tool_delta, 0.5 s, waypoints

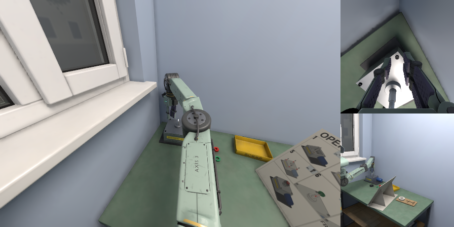R 3 419 671, -3 100 2, 77 1 64, 26. Base. Camera 535, 0 51 86, 100 0 0

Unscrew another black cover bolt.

R497500515501500501492
